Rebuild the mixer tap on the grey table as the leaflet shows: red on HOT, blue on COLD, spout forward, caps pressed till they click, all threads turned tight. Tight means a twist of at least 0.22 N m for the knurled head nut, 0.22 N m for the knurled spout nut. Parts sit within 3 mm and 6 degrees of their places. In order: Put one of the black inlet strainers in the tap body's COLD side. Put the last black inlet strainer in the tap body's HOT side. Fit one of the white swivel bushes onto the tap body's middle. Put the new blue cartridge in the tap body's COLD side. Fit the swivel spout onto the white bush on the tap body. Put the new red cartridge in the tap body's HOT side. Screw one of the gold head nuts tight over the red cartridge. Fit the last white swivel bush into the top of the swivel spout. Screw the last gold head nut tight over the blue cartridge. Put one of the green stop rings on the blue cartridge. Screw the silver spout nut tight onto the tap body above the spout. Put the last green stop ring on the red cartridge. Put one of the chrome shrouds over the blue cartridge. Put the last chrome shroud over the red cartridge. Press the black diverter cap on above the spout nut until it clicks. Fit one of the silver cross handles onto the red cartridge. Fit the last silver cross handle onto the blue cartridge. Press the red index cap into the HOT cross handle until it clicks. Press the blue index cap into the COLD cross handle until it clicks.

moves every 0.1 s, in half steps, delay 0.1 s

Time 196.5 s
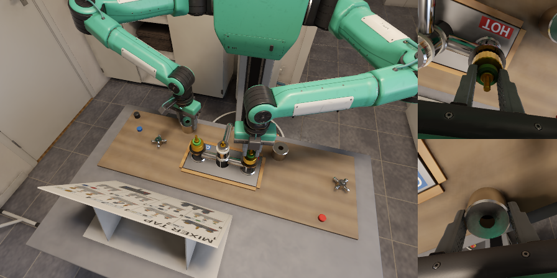C554 R472675398500600501415500553053e399586444 L525656349500600499599500487027e618592360

R500498502500500500490 L502500502
hold
hold
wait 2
L502498502500500500513
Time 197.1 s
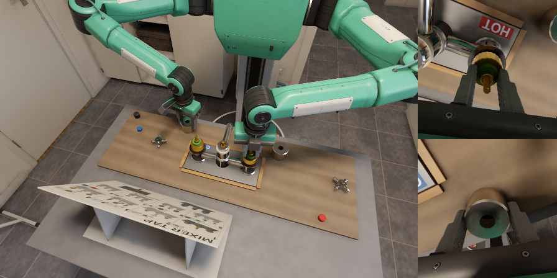C554 R472675398500600501415500553053e399586445 L525656349500600499599500487027e618592360

hold
hold
hold
R502492500e502492496 L502492502
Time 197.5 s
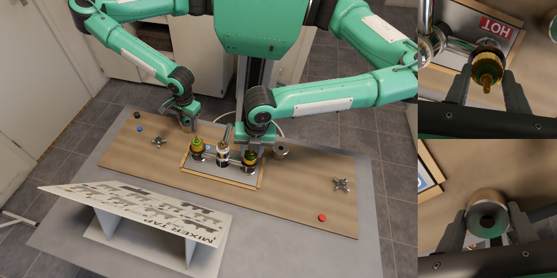C554 R472675398500600501415500553053e399586445 L525656349500600499599500487040e618592360

R502482500e502486498 L502484502
R504464498e502480502 L504468502
R505442493e502474504 L507448505e504474502
R508422481500502500500e506464501 L517440510e513468506
